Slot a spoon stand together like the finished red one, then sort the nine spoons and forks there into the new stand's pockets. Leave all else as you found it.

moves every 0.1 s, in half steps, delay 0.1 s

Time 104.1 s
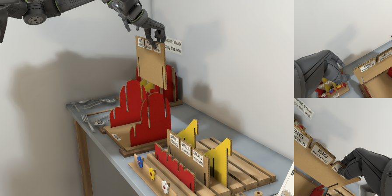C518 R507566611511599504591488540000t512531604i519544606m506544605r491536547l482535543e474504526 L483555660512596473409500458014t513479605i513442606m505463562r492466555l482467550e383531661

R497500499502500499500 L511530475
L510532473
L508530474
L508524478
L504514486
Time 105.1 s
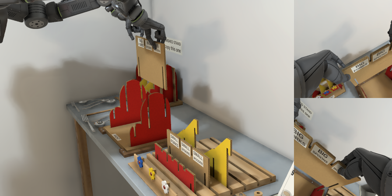C518 R507566611512599505591487540000t512531604i519544606m506544605r491536547l482535543e474504526 L487563654512596473409500458014t513479605i513442606m505463562r492466555l482467550e385534657

Lt500493500i500506500
Lt500494500i501506500
Lt500494500i501506500
Lt500493499i501506499
Lt500497499i500503499
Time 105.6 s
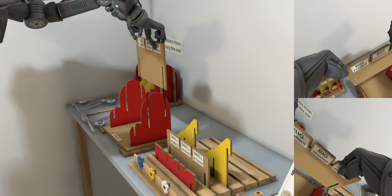C518 R507566611512599505591487540000t512531604i519544606m506544604r491536547l482535543e474504526 L487563654512596473409500458000t513468605i514451606m505463562r492466555l482467550e385534657

Lt501486494i502513494m500500499r500500499l500500499
Lt502476488i504524488m500500497r500500497l500500498
Lt504469483i506529483l501500498
Lm500500497l501500498
Lt504471484m500500497r500500498l501499498
Lr500500498
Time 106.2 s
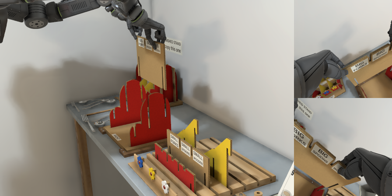C518 R507566611512599505591487540000t512531604i519544606m506544605r491536547l482535543e474504526 L487563654512596473409500458000t513465604i514453605m505463560r492466553l482467548e385534657

Lm500500497r500500498l500500498
hold
Lm500500497r500500498l500500498
R497500499500498500500 L493502498501500497500
R495504497501498497500 L492506496501498497500
R495518497501498497500 L492522496m500499498r500499498l500499498
R497536497 L495536497
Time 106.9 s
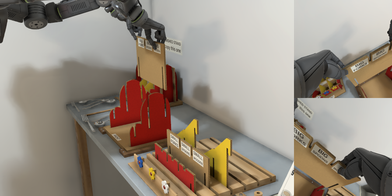C518 R507566611512599505591487541000t512531604i519544606m506544605r491536547l482535543e474504526 L487563654513596474409501458000t513465604i514453605m506463554r492466549l482466545e384535657

R497548499 L496548499
R498552501 L497552499
R497556499 L496556499i506529483r499499499
R497560499e496530518 L496560499
R496566499 L496566499
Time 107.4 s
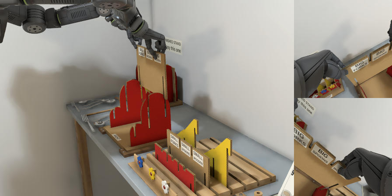C518 R507576611512599505590487541000t512531604i519544606m506544605r491536547l482535543e474510527 L486574654513596474410501457000t513465604i514453605m506462553r492465548l482465543e383540656

R497570499 L497570499
R497574499 L497574499
R498576501 L498574501e506516481
R498576501 L498576501
R497574499 L497574499
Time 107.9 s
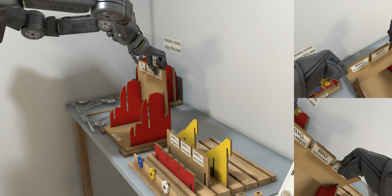C518 R506592611512599505590487541000t512531604i519544606m506544605r491536547l482535543e472519530 L486589654513596474409501458000t513465604i514453605m506462553r491465547l482465543e383545652

R496576499e484544527 L496574499
R497572499 L496572499
R497566499 L496568499
R497558499 L496560499
R497544499 L496546499
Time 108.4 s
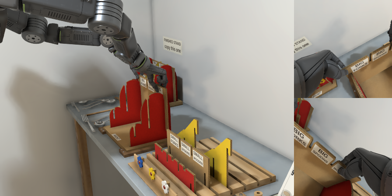C518 R506609611512599505590487541000t512531604i519544606m506544605r491536547l482535543e469528535 L486606654513596474409501458000t513465604i514453605m506462553r491465547l482465543e386548646

R497530499 L496532499
R497516499 L496518499
hold
hold
hold
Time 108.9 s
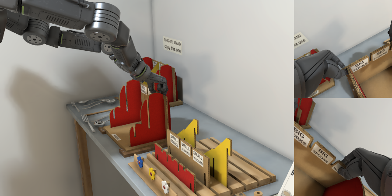C518 R506615611513599506590486541000t512532604i519544606m506544605r491536547l482535543e467533537 L486612654514596474409501458000t513465604i514453605m506462553r491465547l482465543e388549642

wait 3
Rt501514495i499491497m499494498 L497500499t501485494i502516494
R498500501t501500500i500499500m500499500 L497498499t500501500i500501500
Rt500499500i500501500m500501500 Li500499500
R498500501t500499500i500504501m500502500 Lt500501500i500499500
Rt500499499i500505500m500502499 Lt500501500i500498500
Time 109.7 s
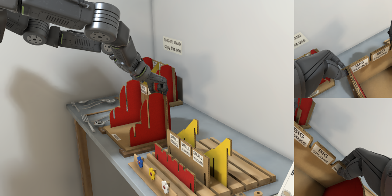C518 R506615611512599506590486541003t512529604i520545606m506545605r491536547l482535543e467533537 L486612654513596474409501458000t513468605i513452606m506462553r491465547l482465543e389549642

Rt500498499i500505500m500503499 L496496499t500502500i500497500
Rt500492500i499510499m500509500r500499503l500499503 Lt500510499i500491499m500501504r500500502l500500502
Rt500488501i500513499m500512501 Lt500512499i500491499m500501503r500501503l500501503
R497496499t500491501i500512499r500498506l501498505 Lt499509500i499494500m500501506r500502507l500501505
R499496498t500496501i501507499r500500503l500500503 L495496497m500501506r500501505
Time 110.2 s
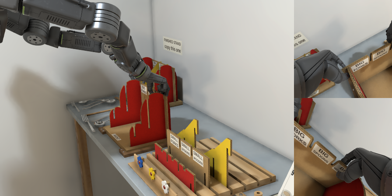C518 R506615611512599506590486541018t512523604i519553607m506554605r491535549l482534545e467533537 L486612654513596474409501458009t513475604i513445605m506463555r491465549l482466544e388549642

R499496498r500500503l500500503 L495494497m500500505
Rm499501500r500500502l500500501 Lm500500504r500500502l500500501
Rl500500501 Ll500500501
Rl501500501 Lr500500502
Rr500500501
Ll501500501
R496482499 L492486507
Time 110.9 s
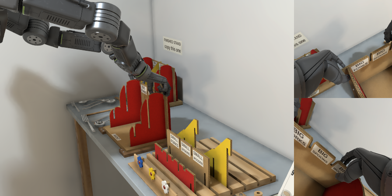C518 R507615611512599506590486541028t512519605i520560606m505559605r492534554l482534549e467533536 L486612654513596474409501458014t512480605i513442605m506464562r491466555l481466549e388549643

R493452498r500499501l500499501e514468491 L485464524500502500500
R493424485498496501500e525448473 L475434534498502501500l500501501
R492408465493490504500e531430447 L464408531495502504500
R495416434489482510500e530430425 L455392517494502506500
R498436406485472513500e524432408 L449386500494502506500
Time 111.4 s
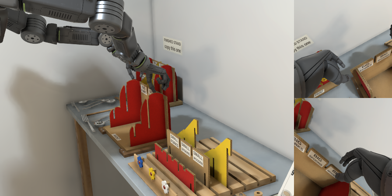C518 R506604609512599505589487543028t512519605i520560606m505559605r492534555l482533550e471525531 L483602659512595473409500458014t512480605i513442605m506464562r491466556l482467550e382548650

R499456384482466516500e515436394 L445384487496502506500
R502466375480464517500e505438397 L441386475e450476553
R506470373481464519500e497440404 L446394470502500499500
R510472374482466516500e490448408 L452404470504500494500
R519478375484470516500e485468412 L466432474504500494500
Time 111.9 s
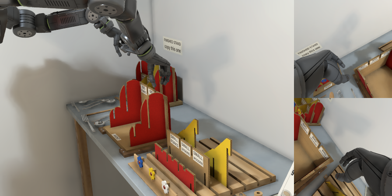C518 R506594585501600493577504564028t512519605i520560606m505560605r492534555l482533550e474510509 L472578656510595471409497459014t512479605i513442605m506464562r491466556l482467550e370543663

R528484375485474513500e481484418 L480462484
R541490378489480510500
R556500384492486507500 L499496498500500500500
R562516390497496503500
R564530394501506497500 L497500499
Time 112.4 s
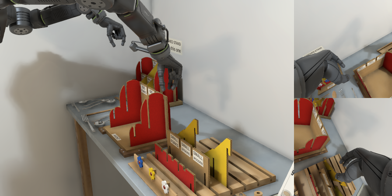C518 R512590560495598484564516575028t512519605i520560606m505560605r492534555l482533550e470506491 L468569653512596474409500458014t512479605i513442605m506464562r491466556l482467550e367541665

R556544397506518492500
R545558402511526488500
R531568411514534485500
R520570422517536482500
R511572431517538482500
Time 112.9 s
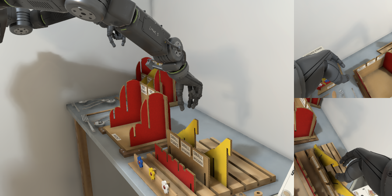C518 R527601536497599489574509567028t512519605i520560606m505560605r492534555l482533550e466512483 L468569653512596474409500458014t512479605i513442605m506464562r491466556l482467550e367541665

R505574439520536483500
R502576451516532486500
R502578463513524487500
R501566478508514491500
R499540490
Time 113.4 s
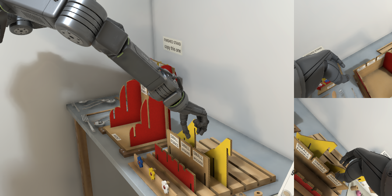C518 R529616524506600500588494548028t512519605i520560606m505560605r492534555l482533550e461526479 L468569653512596474409500458014t512479605i513442605m506464562r491466556l482467550e367541665

hold
hold
hold
hold
hold
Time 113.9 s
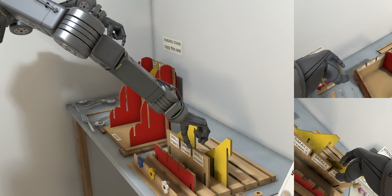C518 R530623522509600502589491544028t512519605i520560606m505560605r492534555l482533550e459531479 L468569653512596474409500458014t512479605i513442605m506464562r491466556l482467550e367541665

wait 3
R495500504 L497500503
hold
L497500503
hold
hold
R497516499
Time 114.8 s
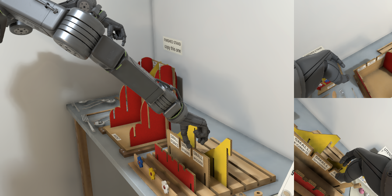C518 R530624522509600502589491544028t512519605i520560606m505560605r492534555l482533550e459531480 L468569653512596474409500458014t512479605i513442605m506464562r491466556l482467550e367541665

R498532501t500504500i500496500m500497500
R498544501t500507500i500494500m500495500
R498542501i500494500m500495500
R497528499t500506500i500494500m500495500
Rt500506500i500494500m500495500
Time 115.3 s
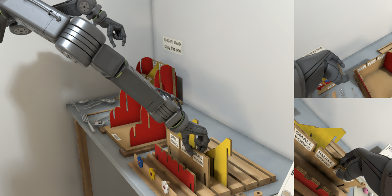C518 R530631522509600503589491544017t512525605i520554606m505555605r492534555l482533550e459537483 L468569653512596474409500458014t512479605i513442605m506464562r491466556l482467550e367541665

Rt500506500i500494500m500495500
Rt500506500i500494500m500495500
Rt500506500i500493500m500495500
Rt500506500i500493500m500495500
R496498501t500501499i499498499m500494500
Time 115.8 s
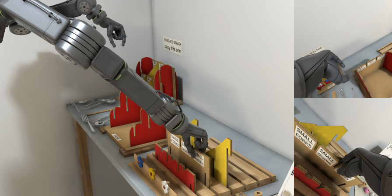C518 R530632522509600503589491544004t513531606i521547607m505548606r492534555l482533550e459538484 L468569653512596474409500458014t512479605i513442605m506464562r491466556l482467550e367541665

Rt500505498i499497498m500499499
Rt502519493i498491497m500496497r500500499l500500499
Rt504531487i497487495m500492495r500500497l501500498
Rt505537481i495483493m499488493
Rl501501498
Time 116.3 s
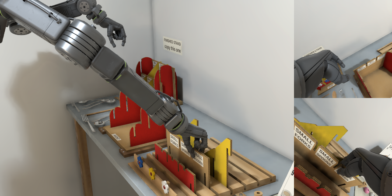C518 R530632522509600502589491544001t512531605i521544606m506545605r492534554l482533549e459538484 L468569653512596474409500458014t512479605i513442605m506464562r491466556l482467550e367541665

R496498501500500500500i494483492r500500498l501500498
Rr500500498
Rr500500498l500500498
R498494501
R498476501r500500498l500500498
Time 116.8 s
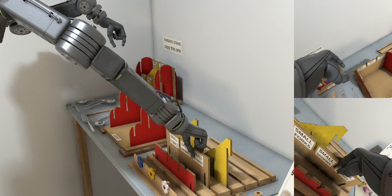C518 R530632522509600502590491544000t513532605i522545606m508545605r492534551l483533546e459538484 L468569653512596474409500458014t512479605i513442605m506464562r491466556l482467550e367541665

R496452501
R488422508
R482400515r500501498l500501499
R475386521m496487492
R470378525t508534481i494485493m496485491
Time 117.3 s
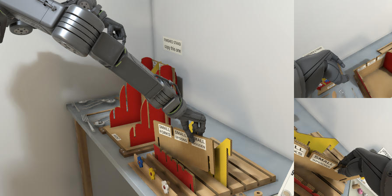C518 R529621523509600502589491544000t511533605i522543606m508546605r492534549l482533544e459530478 L468569653512596474409500458014t512479605i513442605m506464562r491466556l482467550e367541665

R469374527
R470374529
R470374529
R470374531
R466382543
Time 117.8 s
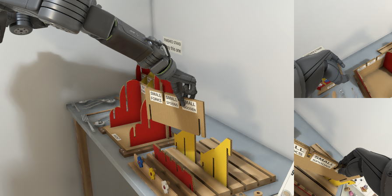C518 R523591529510600502590490544000t510533605i522543606m506547605r492534548l482534544e455515468 L468569653512596474409500458014t512479605i513442605m506464562r491466556l482467550e367541665

R460396562
R455426585t510534481r500501499l500501499
R451458605500500500500e534506539
R448484617e548512560
R448498621e552520573
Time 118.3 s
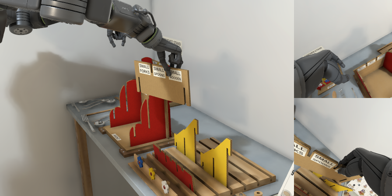C518 R514573546509600502589491544000t511533605i522543606m506547605r492535547l482535543e456512468 L468569653512596474409500458014t512479605i513442605m506464562r491466556l482467550e367541665

R448504623
R448504621
R448504621
R448504621
R448506621
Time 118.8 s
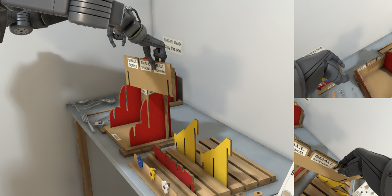C518 R503574573509600502590491544000t511533605i522543606m506547605r492535547l482535543e467517485 L468569653512596474409500458014t512479605i513442605m506464562r491466556l482467550e367541665

R448506621t511534481r499501500e528524615
R450508620502500499500e521522618
R450512616e512522616
R456518595
R464518569
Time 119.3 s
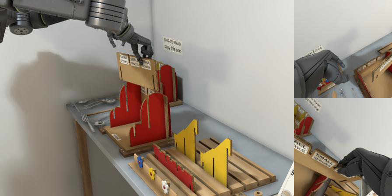C518 R492577600509600502590491543000t512533605i522544606m505546605r491536547l482535543e472523510 L468569654512596474409500458014t512479605i513442605m506464562r491466556l482467550e367541665

R479514539
Ri493483492m499485492
R496500501
hold
Rm500487493
